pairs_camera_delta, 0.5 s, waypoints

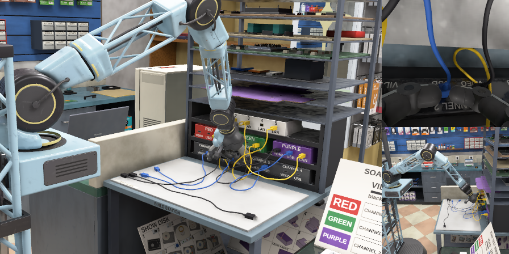R 168 125 1797, 20 66 73, -83 -27 48, 8, tips 0 -17 158, 30 95 176, 0 15 161, -30 96 176. Base. Camera 579, 3 -97 -23

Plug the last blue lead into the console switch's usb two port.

position x=-1 y=+0 z=+0 rotation rx=+0.0 ry=+0.1 rz=-0.1 grip=-8 thumb thumb_x=+0 thumb_y=+4 thumb_z=-3 index index_x=+0 index_y=+17 index_z=-9 middle middle_x=+0 middle_y=-9 middle_z=-6 ring ring_x=+0 ring_y=+17 ring_z=-9
